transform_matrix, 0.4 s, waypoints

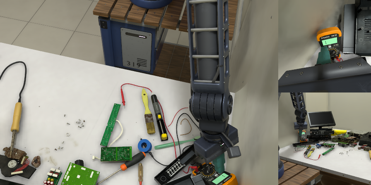R 836 297 78, 26 31 -91, 77 -64 0, 0. Camera 1220 176 872, -58 -17 -80, -27 96 0
matrix: 0.587 0.767 0.260 0.836 0.702 -0.642 0.310 0.297 0.404 0.000 -0.915 0.078; gripper: 0.000

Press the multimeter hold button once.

matrix: 0.589 0.767 0.256 0.829 0.703 -0.642 0.306 0.288 0.399 0.000 -0.917 0.102
